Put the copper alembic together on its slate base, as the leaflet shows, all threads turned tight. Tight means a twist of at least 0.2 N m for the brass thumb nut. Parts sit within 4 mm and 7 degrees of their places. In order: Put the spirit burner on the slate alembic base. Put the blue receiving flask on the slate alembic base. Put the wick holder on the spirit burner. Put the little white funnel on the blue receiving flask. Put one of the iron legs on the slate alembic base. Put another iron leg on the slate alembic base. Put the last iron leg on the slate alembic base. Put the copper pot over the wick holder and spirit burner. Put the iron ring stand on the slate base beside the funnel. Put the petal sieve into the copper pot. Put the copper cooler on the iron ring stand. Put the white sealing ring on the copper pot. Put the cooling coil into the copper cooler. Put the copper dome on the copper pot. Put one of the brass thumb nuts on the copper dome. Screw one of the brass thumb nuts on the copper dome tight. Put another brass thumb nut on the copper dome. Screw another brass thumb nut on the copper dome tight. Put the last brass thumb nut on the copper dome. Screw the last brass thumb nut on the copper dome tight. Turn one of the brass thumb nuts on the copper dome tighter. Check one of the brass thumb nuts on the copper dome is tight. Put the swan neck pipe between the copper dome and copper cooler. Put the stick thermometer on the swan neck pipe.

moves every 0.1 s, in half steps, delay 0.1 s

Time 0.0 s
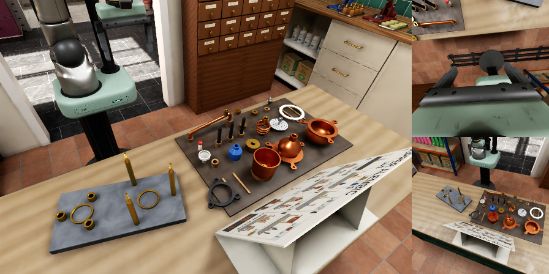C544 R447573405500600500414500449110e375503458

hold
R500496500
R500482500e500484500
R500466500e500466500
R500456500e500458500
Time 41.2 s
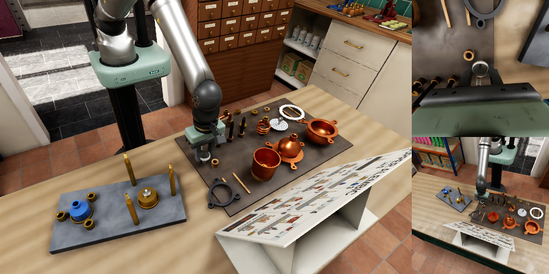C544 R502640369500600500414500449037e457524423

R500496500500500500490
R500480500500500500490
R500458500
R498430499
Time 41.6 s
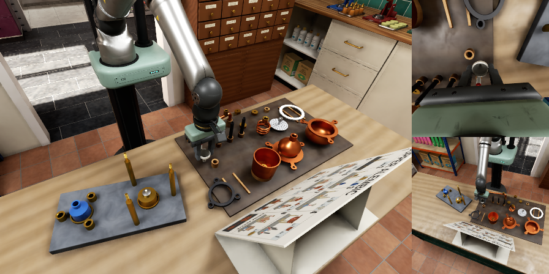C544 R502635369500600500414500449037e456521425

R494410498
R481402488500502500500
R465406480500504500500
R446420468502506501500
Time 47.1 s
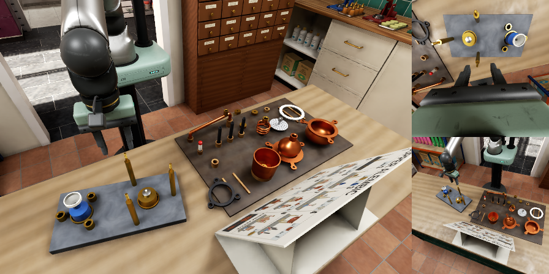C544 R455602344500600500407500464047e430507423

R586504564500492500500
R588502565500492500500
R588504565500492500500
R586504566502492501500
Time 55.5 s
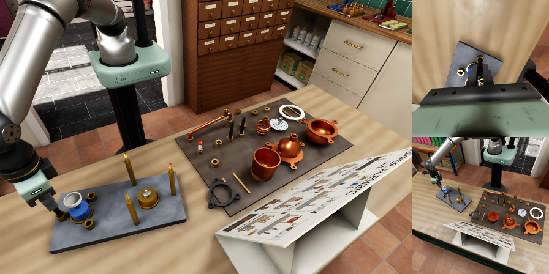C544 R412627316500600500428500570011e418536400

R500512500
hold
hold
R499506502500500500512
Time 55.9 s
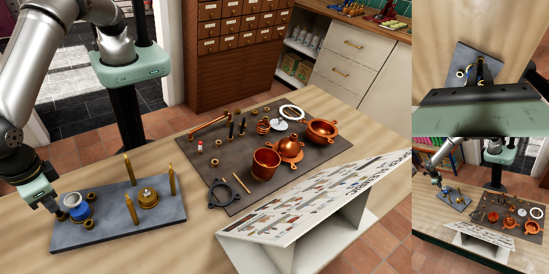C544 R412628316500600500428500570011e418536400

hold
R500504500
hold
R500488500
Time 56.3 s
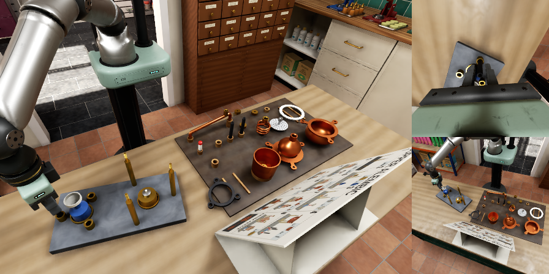C544 R412629316500600500428500570023e418537400

R500468500
R504440501
R507416505500498500500
R522408515500492500500
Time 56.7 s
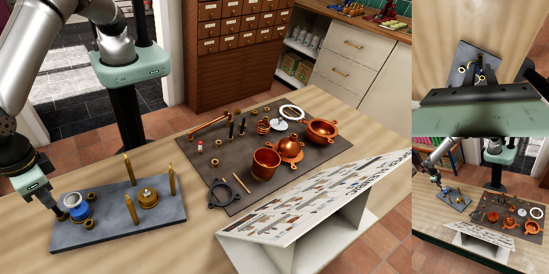C544 R413617317500600500428500569023e418530403

R542414530500486500500
R563432542500480500500
R578458554502474501500
R586480560502472501500
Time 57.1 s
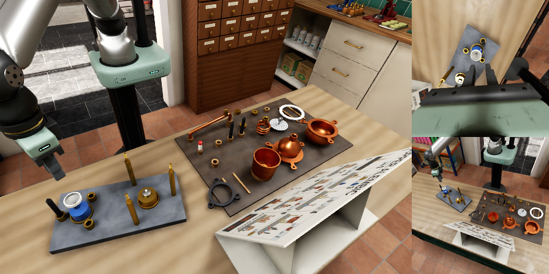C544 R426602326500600500418500557023e424517413

R588494560500470500500
R590502561501470498500
R592504562501470498500
R590504561500470500500
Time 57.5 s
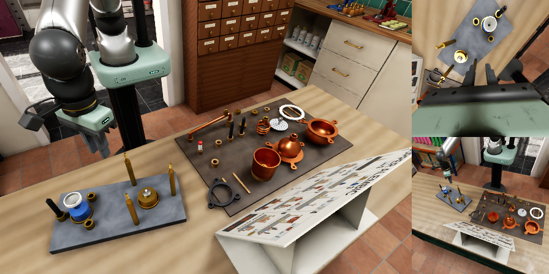C544 R446602340501600500407501537023e431508422

R590502561502470501500
R590502561502470501500
R590502561500470500500
R589502563500472500500
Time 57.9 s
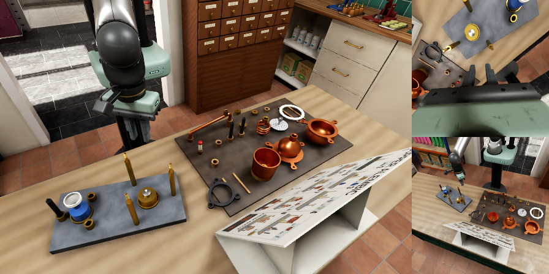C544 R466602354500600500401500514023e438504430

R590502561500470500500
R590504561500470500500
R590502561500470500500
R590502561500470500500
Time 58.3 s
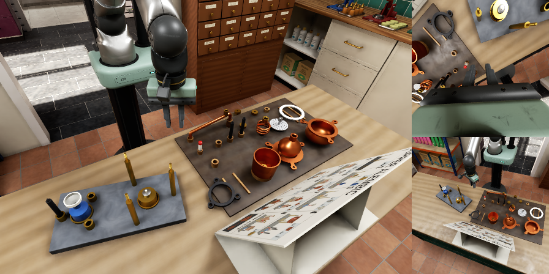C544 R486603367500600500400500491023e444502436

R590502561501470498500
R590504561500470500500
R592504562500470500500
R592506562500470500500
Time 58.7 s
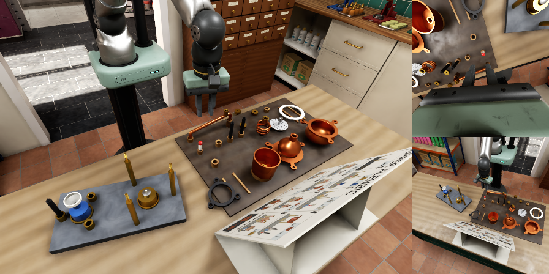C544 R507603381500600500405500468023e452504441

R588512560500472500500
R576532552500476500500
R557558540501482498500
R534566522501488498500
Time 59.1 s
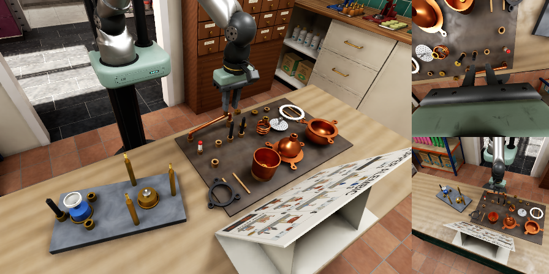C544 R524611393500600500413500451023e461509442

R513554510
R503534503
R500514500500500500500
hold
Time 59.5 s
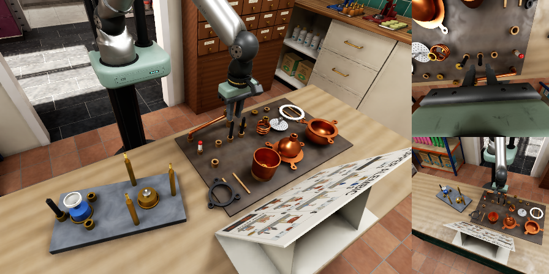C544 R525619394500600500414500449023e464513441

hold
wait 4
R499514502
R499530504
R499542504
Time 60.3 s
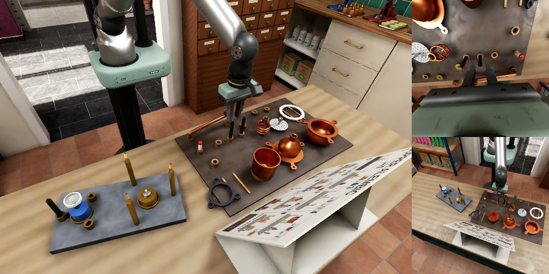C544 R525621394500600500414500449023e464514440

R499546502
R500540500
R500528500
R500514500
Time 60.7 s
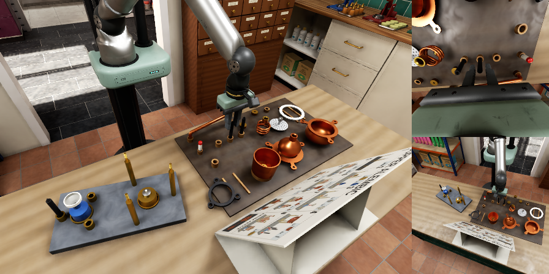C544 R525630395500600500414500449023e467518438

hold
hold
hold
R500500500500500500477
hold
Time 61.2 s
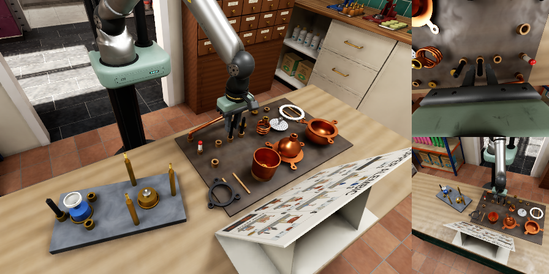C544 R525631395500600500414500449023e467518438

hold
hold
R500490500
R500472500
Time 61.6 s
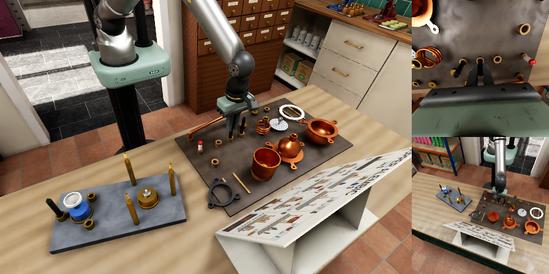C544 R525631395500600500414500449011e467518438

R497446497
R488424491
R473422476499502502500
R451438455499504502500
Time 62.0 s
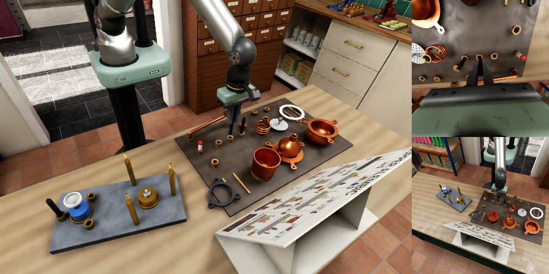C544 R523618393501600500414500449011e461511441

R435462440500506500500
R425484434502506501500
R422496431502506501500
R422500431500506500500
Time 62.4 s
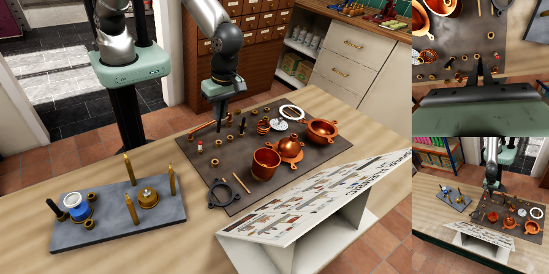C544 R508611380500600500412500452011e453508436

R421500432498506499500
R424500431500506500500
R422500431500508500500
R422500431500508500500
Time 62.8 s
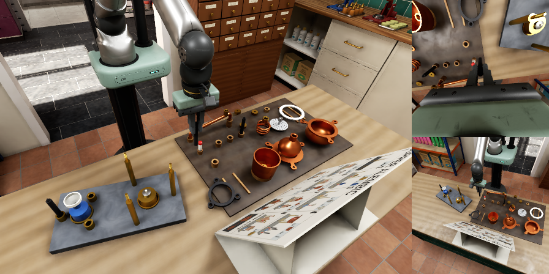C544 R491611364500600500410500457011e445509429

R424498431500506500500
R422500431499506502500
R422502431497506501500
R424500431498506499500
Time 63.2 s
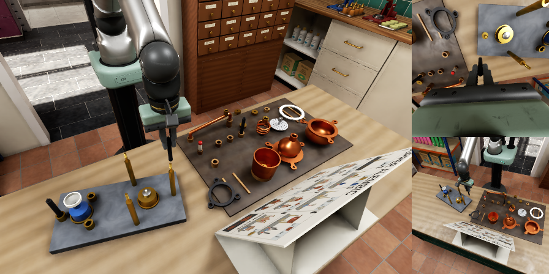C544 R473611349500600500408500462011e438513421

R422500431500506500500
R422500431500506500500
R423500433500508500500
R423500433500508500500
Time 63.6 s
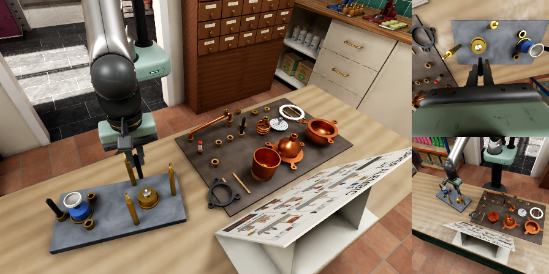C544 R456611333500600500406500466011e431520412

R422500431500506500500
R422500431498506499500
R430514438498506499500
R441534449499504502500
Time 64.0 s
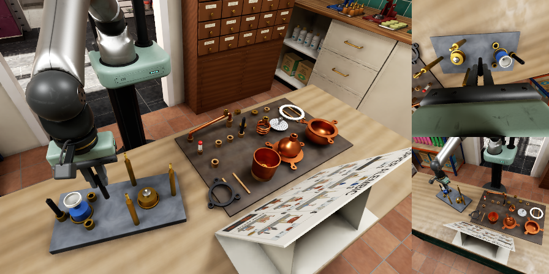C544 R439611318500600500404500471011e423532403

R460546465499504502500
R483542483
R497528497
hold
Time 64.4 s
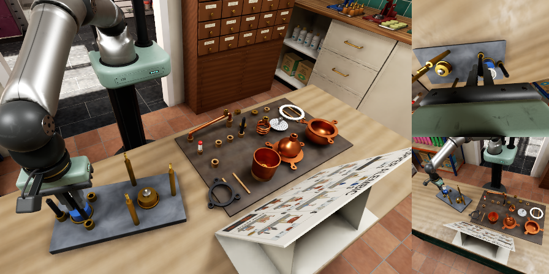C544 R432619312500600500404500473011e421540399

hold
R500498500
hold
hold
R500500500
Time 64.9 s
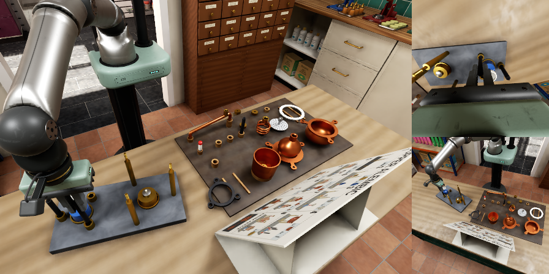C544 R432621312500600500404500473011e421540399

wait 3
R498510499501500498500
R497520501
R497522501
R498520499
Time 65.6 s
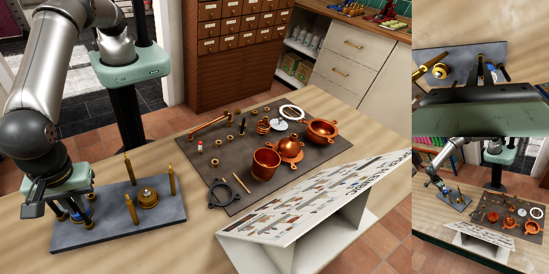C544 R431624312501600500404501473011e420542398

R500518500
R500516500
R500512500
R500512500
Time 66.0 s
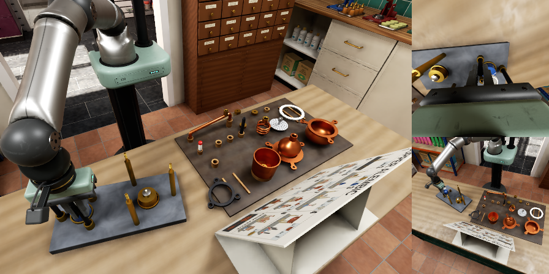C544 R431627312500600500404500473011e421543398

R500508500
hold
hold
R500506500500500500512
hold
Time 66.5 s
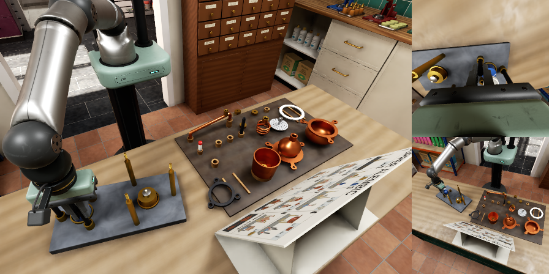C544 R431628312501600500404501473011e421544398

hold
hold
R500488500
R500468500
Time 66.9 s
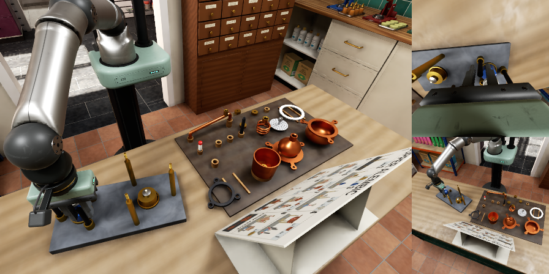C544 R431629312501600500404501473023e421544398

R506444507500498500500
R519426518
R540434535500494500500
R564464555500490500500
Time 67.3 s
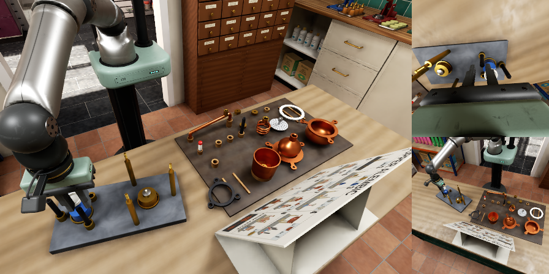C544 R434616314501600500404501472023e422533402

R579488566502488501500
R582496569502488501500
R582500571500488500500
R582500571500488500500
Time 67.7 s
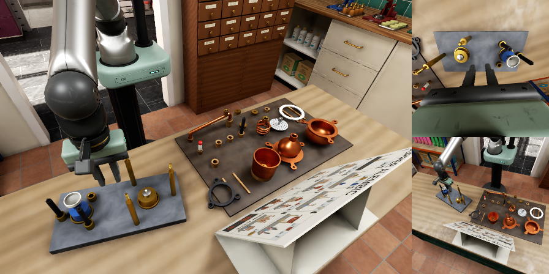C544 R452613329500600500407500463023e430520412

R584500572500488500500
R582502571500488500500
R582502571502488501500
R582502569502488501500
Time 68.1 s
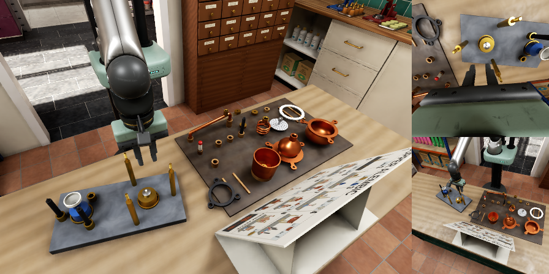C544 R470613345500600500411500455023e438514420

R582500569501488498500
R582500571501488498500
R582500571500488500500
R582500569500488500500
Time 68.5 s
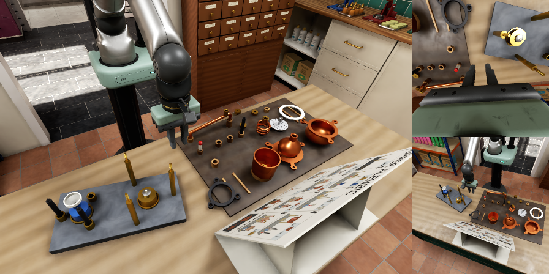C544 R489613361501600500416501446023e446510428

R582502571500488500500
R582502571500488500500
R582500571500488500500
R582500571502488501500
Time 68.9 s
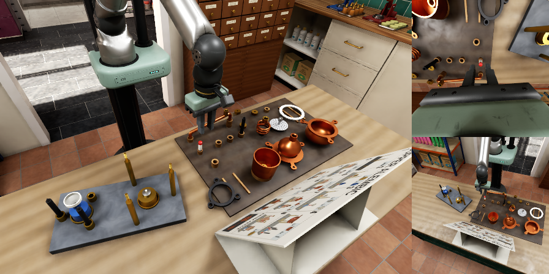C544 R507614377500600500421500439023e454510435

R582502569502488501500
R582502569500488500500
R579504568500488500500
R576506564500488500500
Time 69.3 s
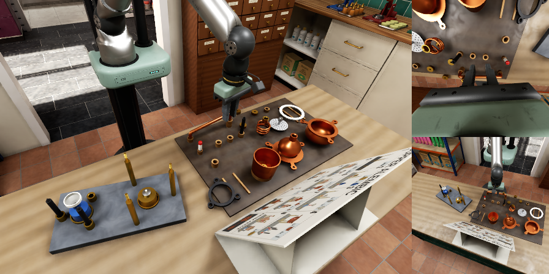C544 R523614390500600500426500432023e461511439

R557516551500492500500
R530526527
R510524508
R502514501
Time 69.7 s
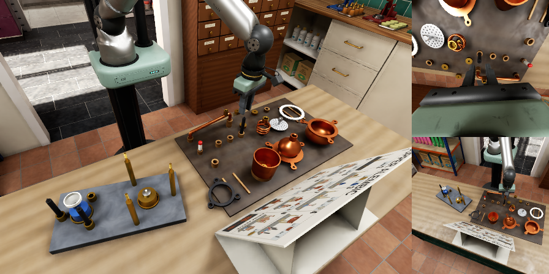C544 R536618401500600500430500428023e468516443

hold
hold
hold
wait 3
R501514498500498500500
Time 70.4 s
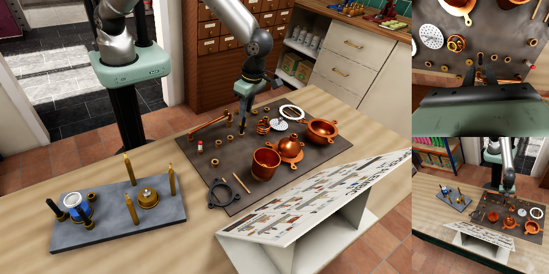C544 R536619401500600500430500428023e468516442

R501530496
R501542496
R500546500
R500540500499500497500
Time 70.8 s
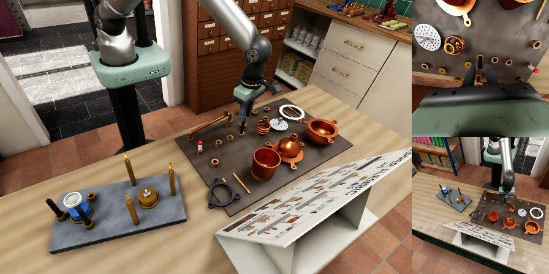C544 R536626401500600500431500428023e471520441

R500528500
R498514499
hold
R500500500
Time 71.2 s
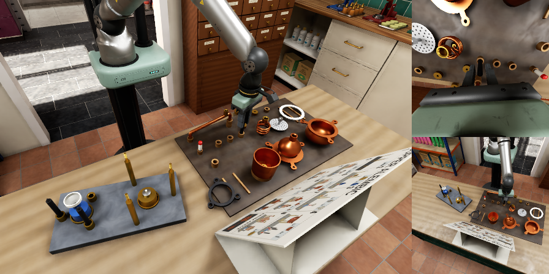C544 R536631401501600500431501428023e471522440

hold
R500500500500500500477
hold
hold
R500500500
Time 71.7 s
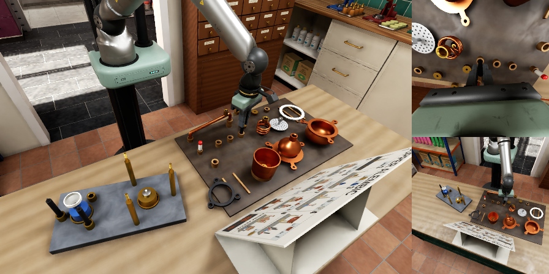C544 R536631401501600500431501428011e471522440

R500496500
R500480500
R500460500
R496434499
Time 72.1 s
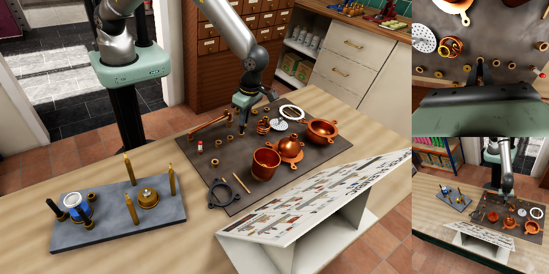C544 R536628401501600500431501428011e471521440

R490414494500502500500
R474408483500504500500
R459416473501506503500
R440432461501508503500
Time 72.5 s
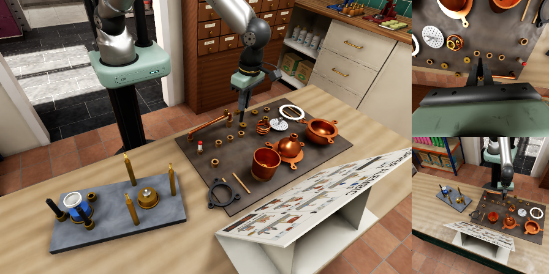C544 R530608397500600500429500430011e462510443

R428448454500510500500
R419464449500512500500
R416478445500512500500
R414484445500512500500
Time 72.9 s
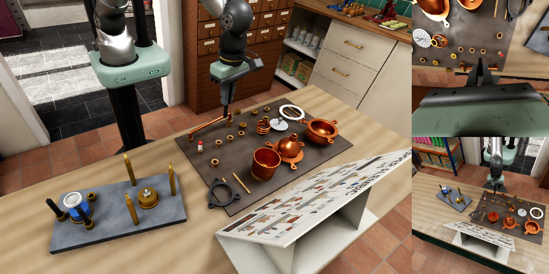C544 R513599386501600500423500436011e452503442

R414484445500512500500
R414484445500512500500
R414484445499512502500
R414484447499512502500
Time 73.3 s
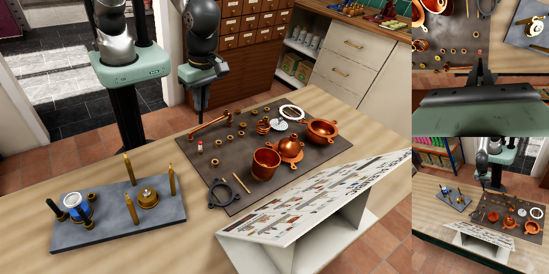C544 R494596374501600499418500443011e443500439

R414484445500512500500
R414484445500512500500
R416484445500512500500
R414484445500512500500
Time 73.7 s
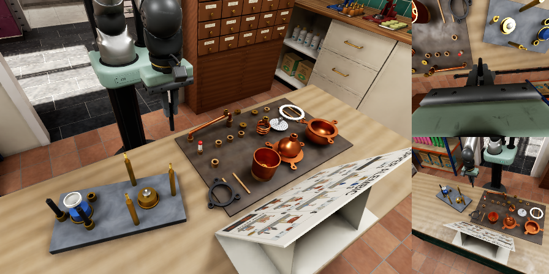C544 R474592362501600499413500451011e435499436

R412486444500512500500
R414484445500512500500
R415484447499512502500
R414484445499512502500
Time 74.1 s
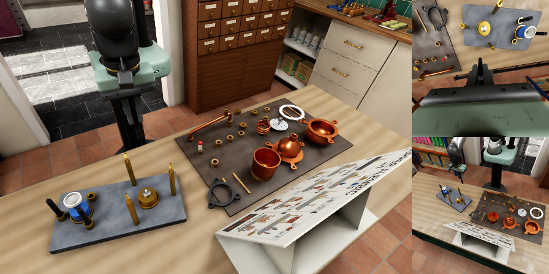C544 R455589349500600499408500460011e428500431

R414488445500512500500
R414496445500512500500
R415508447500512500500
R428534454500510500500
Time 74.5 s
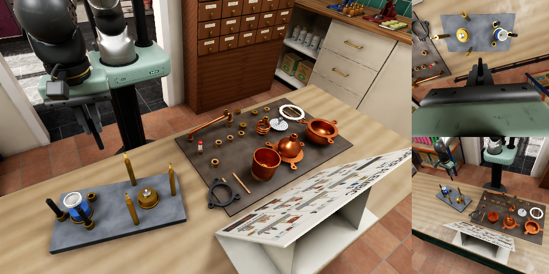C544 R436588337500600500405500469011e422505423

R440562461500510500500
R461584474
R479596487497502501500
R493594497
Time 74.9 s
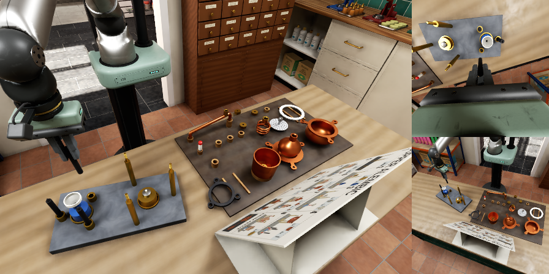C544 R426606331500600500404500473011e419513415

R498586499
R500566500
R502542501
R502518501
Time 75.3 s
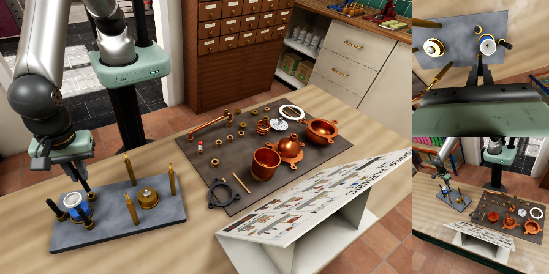C544 R426621331500600499404500473011e420519411

R500504500
hold
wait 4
R500510500501500498500
R498520499
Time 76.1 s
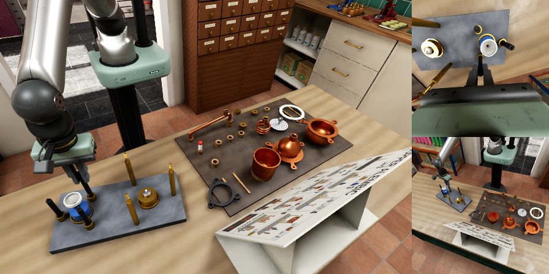C544 R426621331500600499404500473011e420519410

R498522499
R502520501
R502516501
R500514500
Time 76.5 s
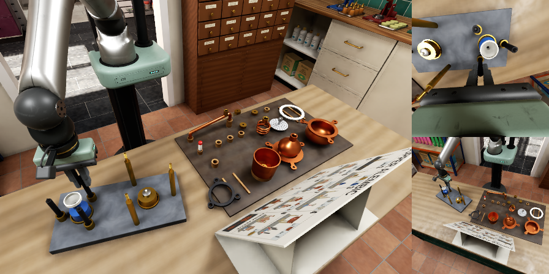C544 R426626331501600499404500473011e420521409

R500514500
R500512500
R500508500
hold
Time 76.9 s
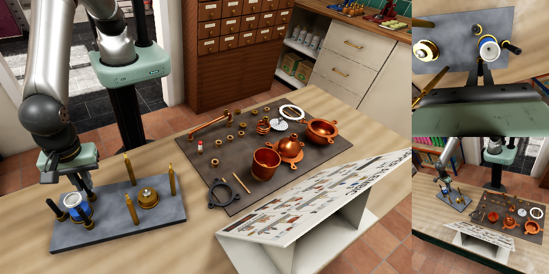C544 R426628331501600499404500473011e420522408

hold
R499504502503500499540
R499504502500500500540
R502504501500500500540
